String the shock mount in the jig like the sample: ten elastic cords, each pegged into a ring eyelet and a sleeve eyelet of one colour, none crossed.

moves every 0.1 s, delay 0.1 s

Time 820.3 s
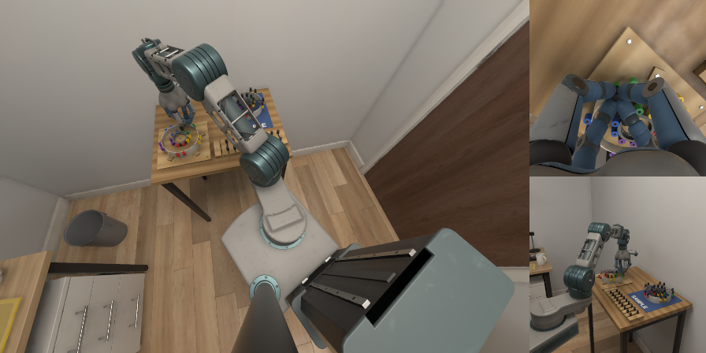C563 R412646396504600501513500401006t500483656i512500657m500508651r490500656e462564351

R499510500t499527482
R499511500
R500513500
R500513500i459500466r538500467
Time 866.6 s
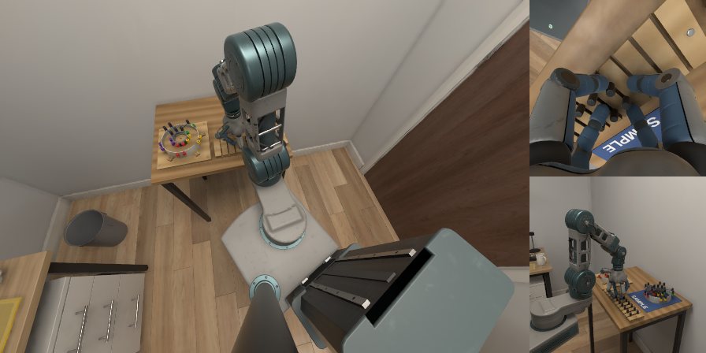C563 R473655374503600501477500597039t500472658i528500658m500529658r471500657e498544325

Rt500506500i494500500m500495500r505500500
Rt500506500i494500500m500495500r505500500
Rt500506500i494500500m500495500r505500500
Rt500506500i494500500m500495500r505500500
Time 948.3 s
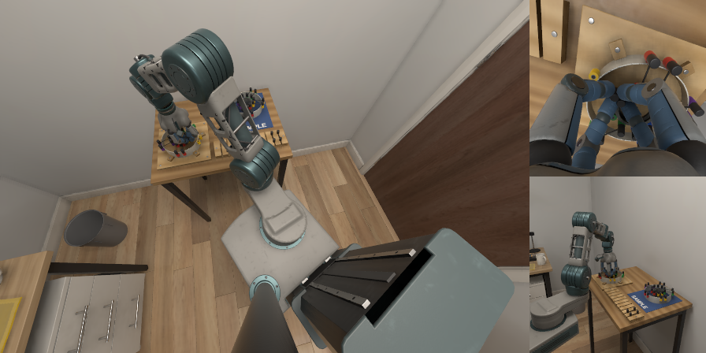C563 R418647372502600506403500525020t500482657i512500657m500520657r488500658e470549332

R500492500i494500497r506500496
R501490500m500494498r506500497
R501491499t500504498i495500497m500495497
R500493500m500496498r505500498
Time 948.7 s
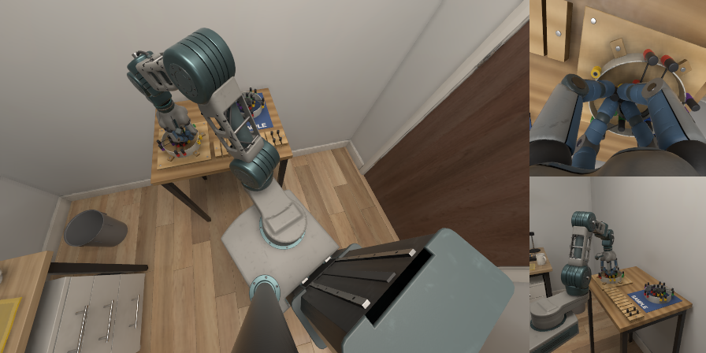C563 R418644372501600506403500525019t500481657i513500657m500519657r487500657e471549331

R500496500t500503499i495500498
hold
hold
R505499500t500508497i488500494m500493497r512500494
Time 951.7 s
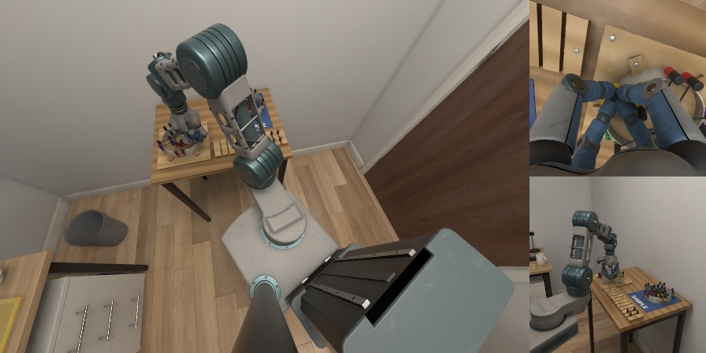C563 R426648372500600502403500525005t500483656i511500656m500507651r489500656e476548333

hold
R501506500t500515492i478500485m500486490r523500485
R501501500t500501500i499500500m500501500r499500500
R502500499t500498500i502500500m500502500r498500500
R504500499
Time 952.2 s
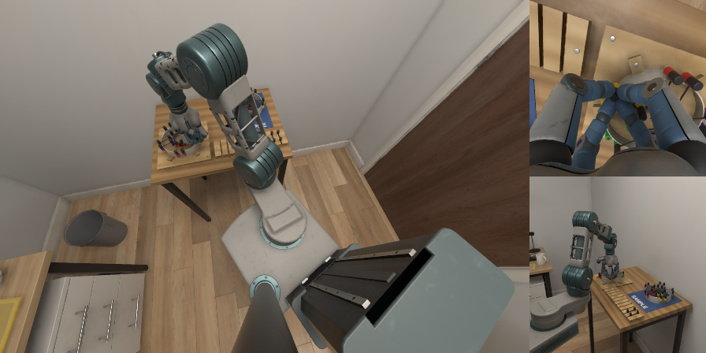C563 R427647371500600501403500525009t500481657i513500657m500509652r487500657e477548332

R505500499
R505500499
Rt500503500m500497499
Ri498500499m500496498r502500499
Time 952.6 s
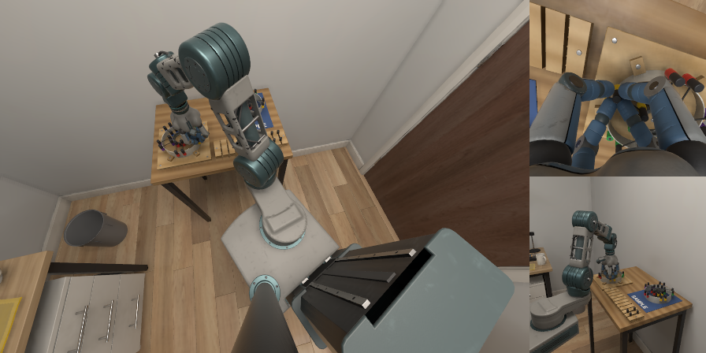C563 R428647371500600501403499525013t500481656i515500657m500512653r486500657e478547332

Rt500502500m500495498
Ri497500499m500494498r503500499
Rt500497500i500500498m500497497r500500498
R502500499i501500498m500497497
hold
Ri501500500m500496497r500500499
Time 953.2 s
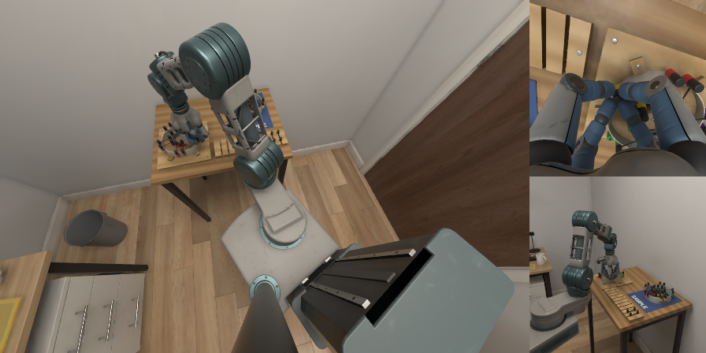C563 R428647371500600501403500525013t500481656i515500656m500513652r485500656e478547332

hold
Rm500495497
Rm500494497r500500501
hold
Rm500494497
Rt500496500i508500501m500499498r492500500
R501499500t500495501i509500501m500505501r491500501
Rt500495501i508500501m500509503r492500501
Rm500511505r495500501
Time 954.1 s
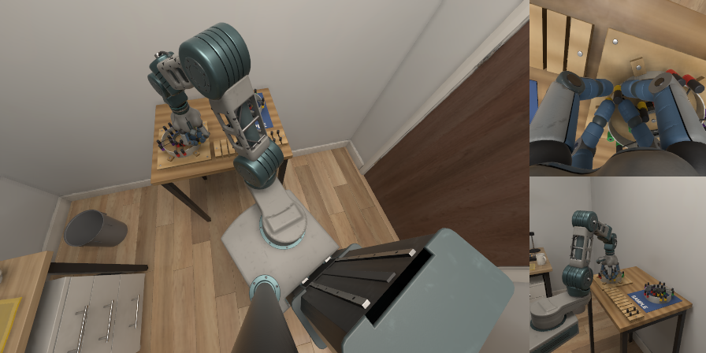C563 R428647371500600501403500525019t500477656i521500657m500515652r479500657e478547332

hold
hold
R501497500t500498500i502500500m500504502r498500500
R506486501500502500500t500487501i513500501m500517502r487500500
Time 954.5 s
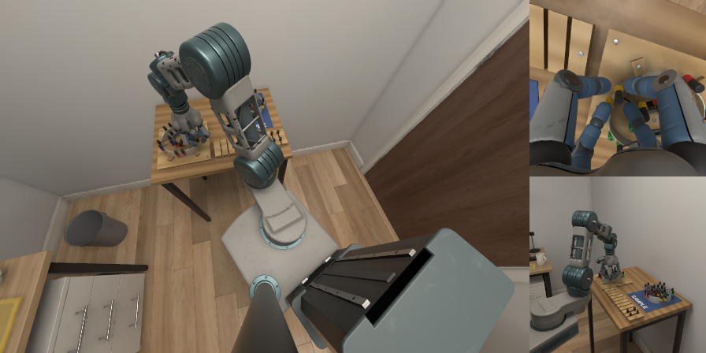C563 R428647371500600501403500525031t500475657i525500657m500524656r474500658e478547332

R514476502500505500500t500487500i513500500m500517501
R530481504501511500500t500491500m500510500e527494493
R544494506500517499500
R551501507500519500500m500499500
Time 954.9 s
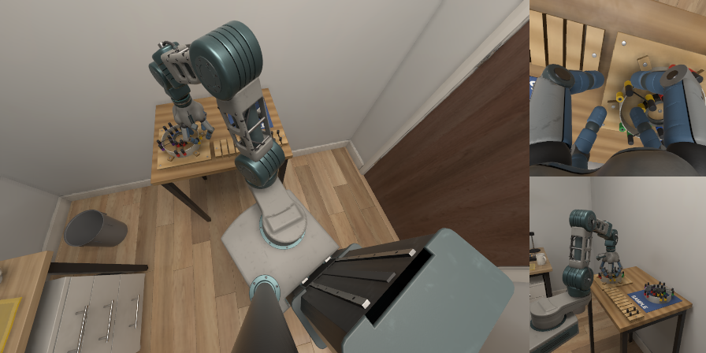C563 R435640372500600502406500534058t500462657i537500657m500539658r463500658e486545329

R551502507500520500500
R551502507500520499500
R551502508500520499500
R551502507500519499500
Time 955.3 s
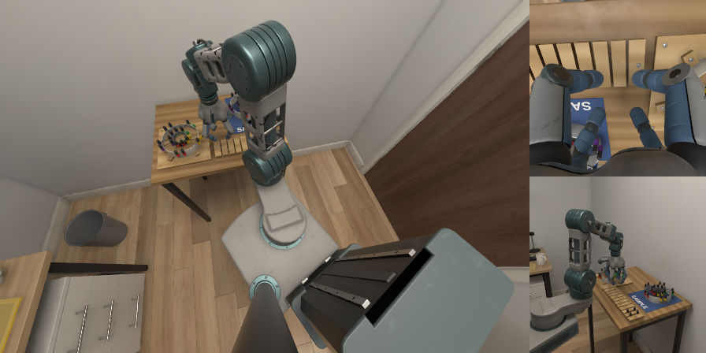C563 R460641376501600502422500563058t500462657i539500657m500539658r462500658e502544324

R552502507500519499500
R551502507500520499500
R551502507500520499500
R551502507500519499500
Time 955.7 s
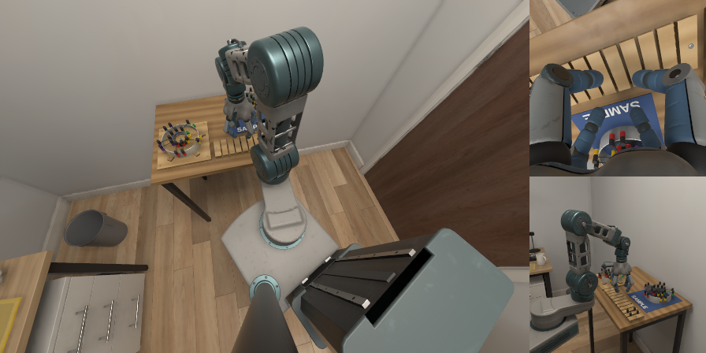C563 R479642378502600502441500580058t500462657i539500657m500539658r462500658e509543321

R550503507500519499500
R546506506500518499500
R539511505500516499500
R527517504500511499500
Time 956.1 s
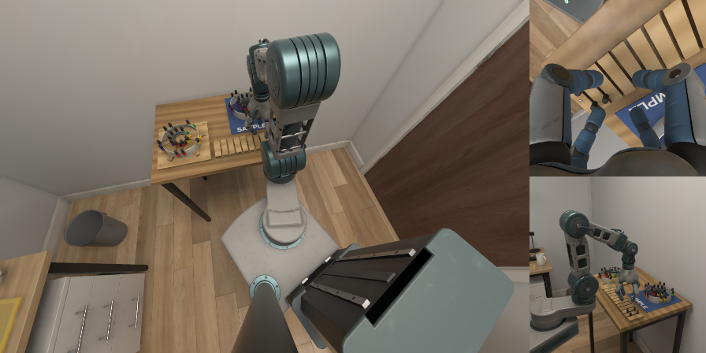C563 R501643381503600501466500594058t500462657i539500657m500539658r462500658e515544319

R516520503500506500500
R507514501
hold
R500500500501500499500
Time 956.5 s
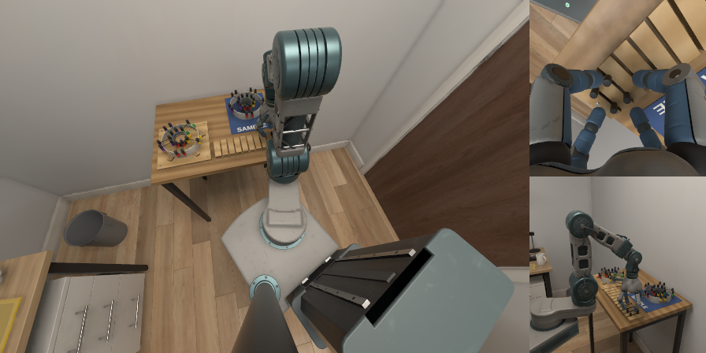C563 R509651382503600500476500597058t500462657i539500657m500539658r461500658e516543324

hold
hold
R500504500
R500508501
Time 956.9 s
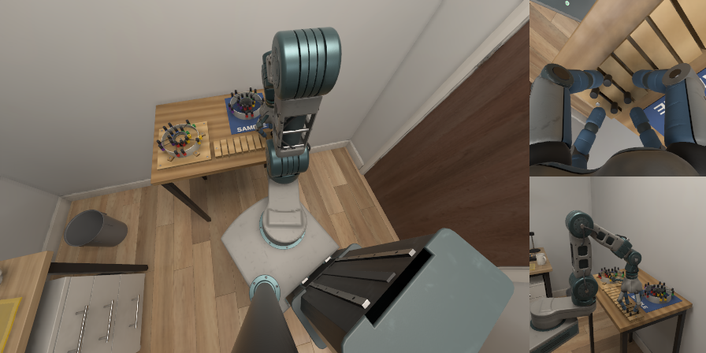C563 R509651383504600501477500597058t500462657i539500657m500539658r461500658e516543324

R500511501
R500511500
R500507499
hold
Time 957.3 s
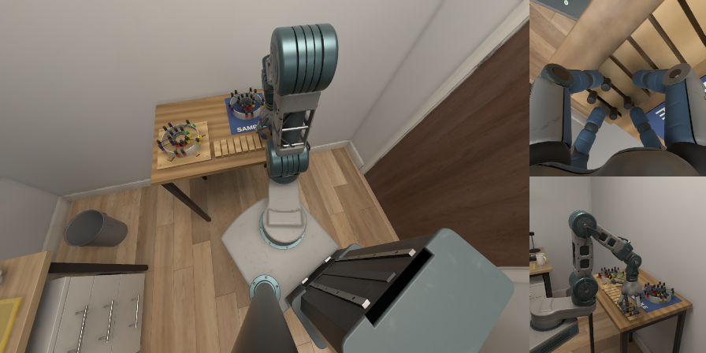C563 R509655383504600501476500597058t500462657i539500657m500539658r461500658e515544327

hold
Rt500505500i496500500m500494500r505500500
hold
Rt500505500i496500500m500494500r505500500
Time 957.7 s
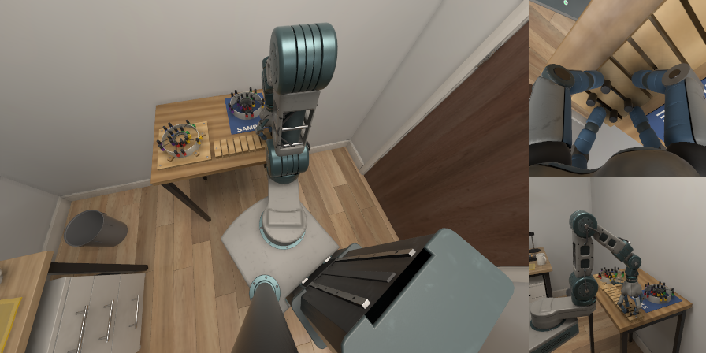C563 R509655383504600501476500597053t500464657i537500657m500536658r464500658e515544328

Rt500505500i496500500m500494500r505500500
Rt500505500i496500500m500494500r505500500
Rt500505500i496500500m500494500r505500500
Rt500505500i496500501m500494500r505500500
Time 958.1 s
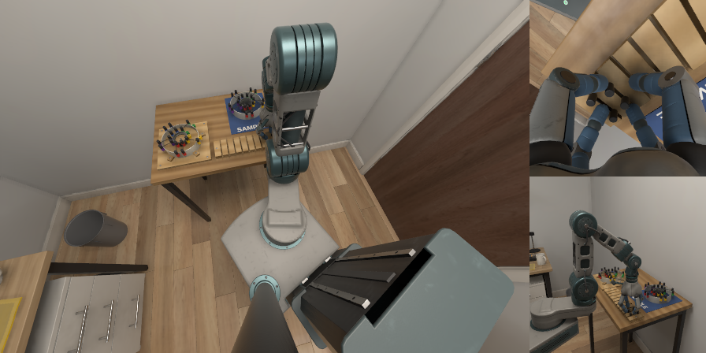C563 R509655383504600501476500597038t500471657i532500657m500528658r470500658e515544328

Rt500505500i496500501m500494500r505500500
Rt500505500i495500500m500494500r505500500
Rt500505500i494500500m500494500r505500500
Rt500505500i494500500m500494500r505500500
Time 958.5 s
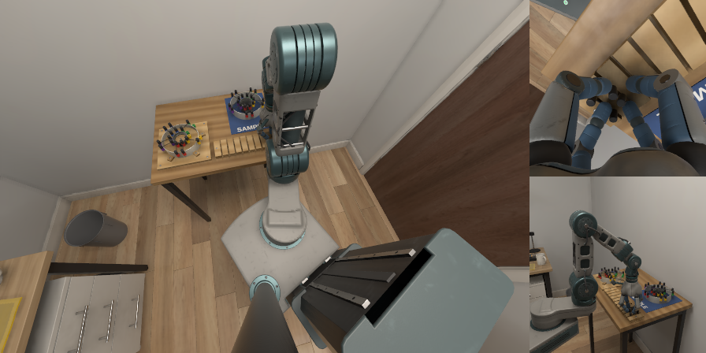C563 R509655383504600501476500597025t500477658i526500658m500521658r476500658e515544328

Rt500505500i494500500m500494500r505500500
Rt500501500i494500500m500498499r505500500
Ri494500500r505500500
Ri494500500r505500500
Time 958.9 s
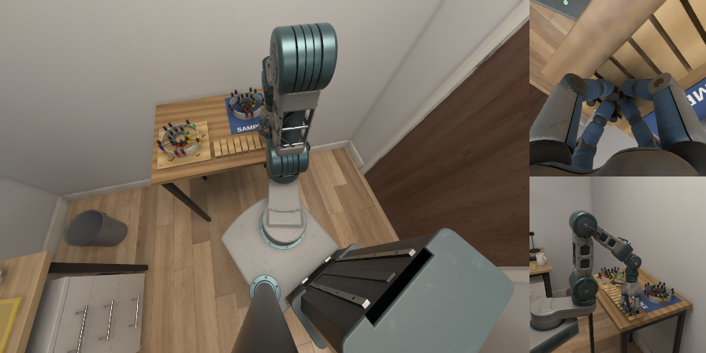C563 R509655383504600501476500597022t500479658i519500658m500520658r482500658e515544328

Rt500500499i494500500r506500500
Ri494500499r506500499
Ri494500500r506500500
Ri498500499m500498499r501500499
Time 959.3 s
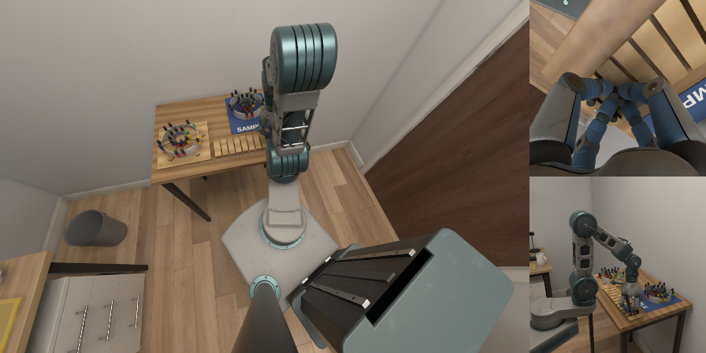C563 R509655383504600501476500597022t500478658i514500658m500520658r487500658e515544328

Rt500505498i493500496m500491496r507500496
Rt500510496i486500492m500485493r513500492
Rt500512495i483500490m500482491r517500490
Rt500510495
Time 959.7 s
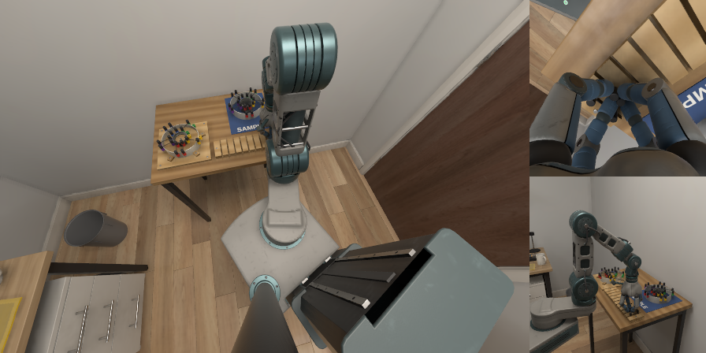C563 R509655383504600501476500597019t500480657i513500657m500518657r488500657e515544328

hold
hold
R500485500500499500500t500517491i474500482m500472483r526500483
R499470500500496500500t500526484i461500469m500460470r538500469
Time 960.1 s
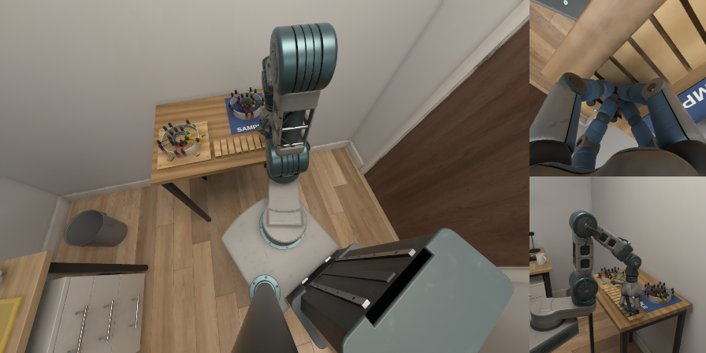C563 R509655382504600501476500597019t500480656i512500657m500518657r489500657e515544327

R492461499500488500500t500528482i459500465m500458466r540500466
R482461500499480501500t500527483m500458466
R467471499499476501500
R455484498499474500500
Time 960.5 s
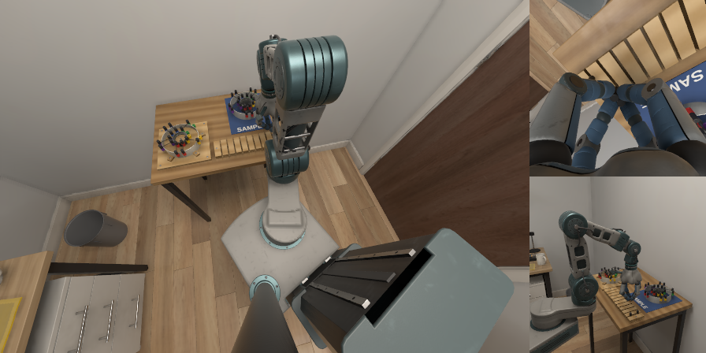C563 R504639383502600502457499590017t500481656i511500657m500518657r489500656e517544318

R448494498500473500500
R447499498500474500500
R448500498499474501500
R448500499499474501500
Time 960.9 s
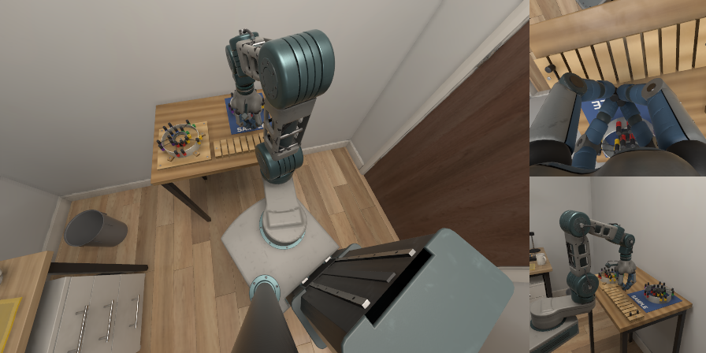C563 R482636382502600502425500567017t500481656i511500657m500518657r489500656e512544320

R448500499500475501500
R448500498500475501500
R448500498500474501500
R448500498500474500500
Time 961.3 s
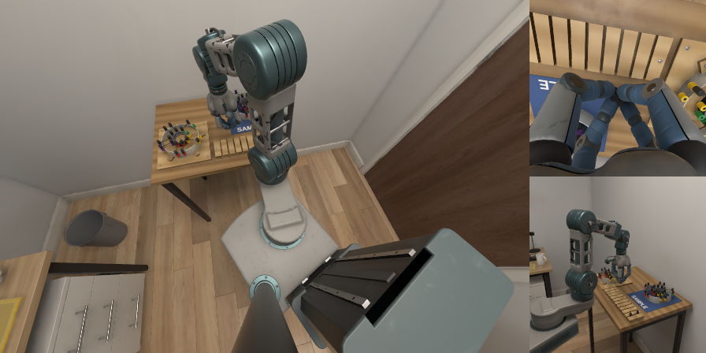C563 R457636381501600502404500529017t500481656i511500657m500518657r489500656e499544329

R448500498500475500500
R448500498500475501500
R449500498500475501500
R450501498500475501500
